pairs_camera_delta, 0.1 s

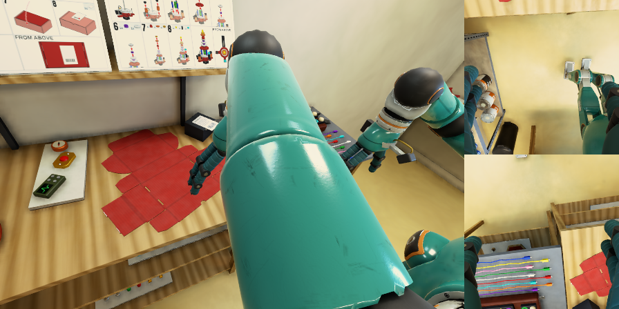R 315 45 571, -15 73 66, -93 13 -35, 126, tips 0 -75 146, 12 74 147, -12 74 147. L -5 47 447, -15 73 66, 93 -13 35, 126, tips 0 75 145, 12 -74 147, -12 -74 147. Base. Camera 701, 15 -73 -66

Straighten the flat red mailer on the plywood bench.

R: position x=-1 y=-1 z=+0 rotation rx=+0.0 ry=+0.0 rz=-0.1 | L: position x=-1 y=-1 z=+1 rotation rx=-0.1 ry=+0.0 rz=-0.1 | base forward=+26 left=+7 turn_left=+5.3
